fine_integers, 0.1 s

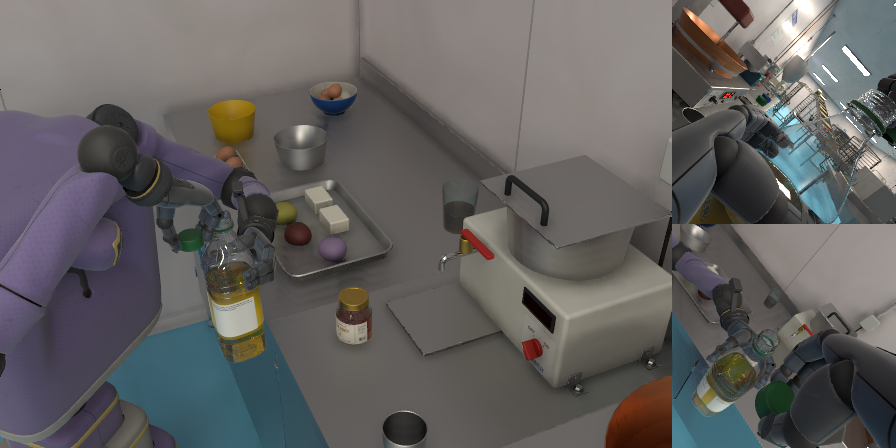R 460 -46 387, 1 1 -100, 45 89 2, 28, tips 17 14 106, 26 58 107, 7 58 107. L 464 37 267, -21 -98 -1, -98 21 -1, 78, tips 16 13 103, 26 -81 107, 7 -81 107. Camera 1016 -771 978, -35 76 -55, 92 39 -4
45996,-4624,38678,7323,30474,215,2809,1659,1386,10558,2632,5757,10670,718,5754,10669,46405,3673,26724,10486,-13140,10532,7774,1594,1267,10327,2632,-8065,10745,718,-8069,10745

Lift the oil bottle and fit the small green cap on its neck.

45995,-4622,38711,7322,30471,218,1299,2043,3746,10055,2632,4161,10062,718,4858,10362,46464,2040,24976,10221,-13268,10266,6274,1861,-245,10628,2632,-6111,10596,718,-7275,10710
